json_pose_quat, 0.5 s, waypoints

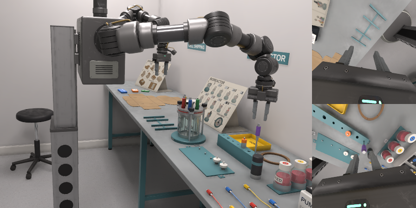R 655 -401 231, 0 0 -100, 71 -71 0, 33. L 455 306 308, 0 0 -100, -92 -39 0, 60. Base. Camera -116 -1385 552, 30 92 -24, 95 -30 5
{"right": {"position": [0.655, -0.401, 0.231], "rotation": [0.001, 0.924, 0.383, 0.001], "gripper": 0.033}, "left": {"position": [0.455, 0.306, 0.308], "rotation": [0.001, 0.834, -0.552, 0.000], "gripper": 0.060}, "base": [0.000, 0.000, 0.000]}

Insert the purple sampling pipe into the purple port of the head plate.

{"right": {"position": [0.655, -0.402, 0.177]}}
